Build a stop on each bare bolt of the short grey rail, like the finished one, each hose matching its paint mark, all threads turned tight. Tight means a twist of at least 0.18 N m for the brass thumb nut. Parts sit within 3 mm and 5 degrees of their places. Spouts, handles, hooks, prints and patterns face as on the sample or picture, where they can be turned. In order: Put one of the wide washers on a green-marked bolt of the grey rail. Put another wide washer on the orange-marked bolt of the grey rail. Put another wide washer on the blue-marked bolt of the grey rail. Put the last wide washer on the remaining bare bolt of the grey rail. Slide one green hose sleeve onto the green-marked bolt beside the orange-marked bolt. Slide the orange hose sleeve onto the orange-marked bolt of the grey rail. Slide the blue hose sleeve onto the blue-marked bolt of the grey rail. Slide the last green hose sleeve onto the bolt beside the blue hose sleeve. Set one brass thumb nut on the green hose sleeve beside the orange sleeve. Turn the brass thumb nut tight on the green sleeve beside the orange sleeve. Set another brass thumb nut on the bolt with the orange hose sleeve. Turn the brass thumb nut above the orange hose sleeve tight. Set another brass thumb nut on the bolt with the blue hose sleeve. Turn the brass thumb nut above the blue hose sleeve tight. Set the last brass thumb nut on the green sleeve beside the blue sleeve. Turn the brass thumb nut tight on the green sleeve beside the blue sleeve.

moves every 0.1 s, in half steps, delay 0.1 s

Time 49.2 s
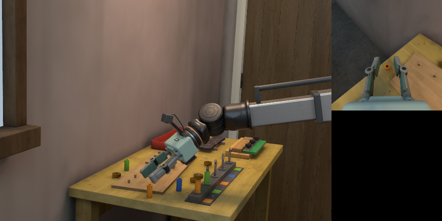C509 R497597563430558459450500587037e561558582

R500528500
R500542500
R500546500
R500538500
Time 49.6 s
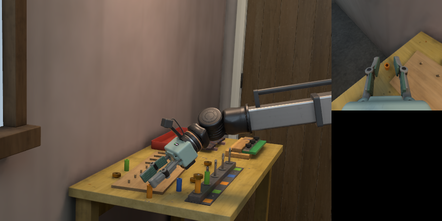C509 R497601563430558459450500587037e561561582

R500526500
hold
hold
hold
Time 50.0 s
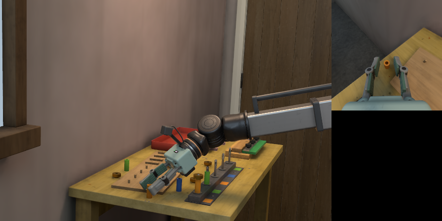C509 R497605563430558459450500587037e561565582

R500502500500500500473
hold
hold
hold
hold
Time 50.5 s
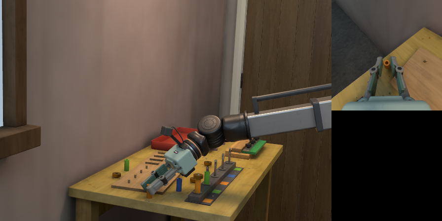C509 R497605563430558459450500587021e561566582

hold
R500500500500500500496
R500500500500500500504
hold
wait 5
